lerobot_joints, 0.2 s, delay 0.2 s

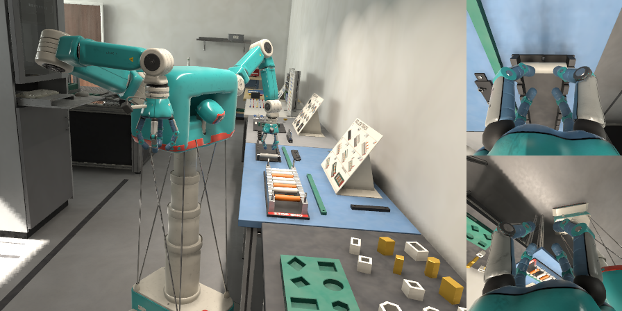R joints 66 117 -60 121 112 -86 -101, 303 -481 303, 1 -1 -100, -57 82 -1, 42, tips 0 -28 123, 28 0 123, 0 27 123, -28 0 123. L joints 12 127 -79 133 -100 20 -83, 116 544 76, 0 1 -100, -25 -97 0, 42, tips 0 28 123, 28 0 122, 0 -28 122, -28 0 123. Torso joints 480. Base. Camera 980 -1177 559, -51 81 -27, 84 55 6
{"right_j1.pos": 66.4, "right_j2.pos": 116.6, "right_j3.pos": -59.7, "right_j4.pos": 121.5, "right_j5.pos": 111.8, "right_j6.pos": -86.0, "right_j7.pos": -101.1, "right_grip.pos": 33, "right_thumb_x.pos": 0.0, "right_thumb_y.pos": -27.8, "right_thumb_z.pos": 123.0, "right_index_x.pos": 27.6, "right_index_y.pos": 0.0, "right_index_z.pos": 123.1, "right_middle_x.pos": 0.0, "right_middle_y.pos": 27.4, "right_middle_z.pos": 123.2, "right_ring_x.pos": -27.5, "right_ring_y.pos": 0.0, "right_ring_z.pos": 123.1, "left_j1.pos": 12.1, "left_j2.pos": 126.9, "left_j3.pos": -78.7, "left_j4.pos": 132.5, "left_j5.pos": -100.2, "left_j6.pos": 20.1, "left_j7.pos": -82.9, "left_grip.pos": 33, "left_thumb_x.pos": 0.0, "left_thumb_y.pos": 27.8, "left_thumb_z.pos": 122.8, "left_index_x.pos": 27.7, "left_index_y.pos": 0.0, "left_index_z.pos": 122.5, "left_middle_x.pos": 0.0, "left_middle_y.pos": -27.6, "left_middle_z.pos": 122.5, "left_ring_x.pos": -27.5, "left_ring_y.pos": 0.0, "left_ring_z.pos": 123.0, "t1.pos": 480.2, "forward.pos": 0.0, "left.pos": 0.0, "turn_left.pos": 0.0}

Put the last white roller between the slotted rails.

{"right_j1.pos": 66.5, "right_j2.pos": 116.5, "right_j3.pos": -59.6, "right_j4.pos": 121.5, "right_j5.pos": 111.8, "right_j6.pos": -86.1, "right_j7.pos": -101.0, "right_grip.pos": 33, "right_thumb_x.pos": 0.0, "right_thumb_y.pos": -27.4, "right_thumb_z.pos": 123.0, "right_index_x.pos": 27.5, "right_index_y.pos": 0.0, "right_index_z.pos": 123.0, "right_middle_x.pos": 0.0, "right_middle_y.pos": 27.1, "right_middle_z.pos": 123.3, "right_ring_x.pos": -27.2, "right_ring_y.pos": 0.0, "right_ring_z.pos": 123.1, "left_j1.pos": 12.1, "left_j2.pos": 124.7, "left_j3.pos": -78.8, "left_j4.pos": 131.7, "left_j5.pos": -103.8, "left_j6.pos": 20.6, "left_j7.pos": -79.5, "left_grip.pos": 33, "left_thumb_x.pos": 0.0, "left_thumb_y.pos": 27.3, "left_thumb_z.pos": 122.7, "left_index_x.pos": 27.9, "left_index_y.pos": 0.0, "left_index_z.pos": 122.5, "left_middle_x.pos": 0.0, "left_middle_y.pos": -27.3, "left_middle_z.pos": 122.5, "left_ring_x.pos": -27.6, "left_ring_y.pos": 0.0, "left_ring_z.pos": 122.9, "t1.pos": 480.1, "forward.pos": 0.0, "left.pos": 0.0, "turn_left.pos": 0.0}
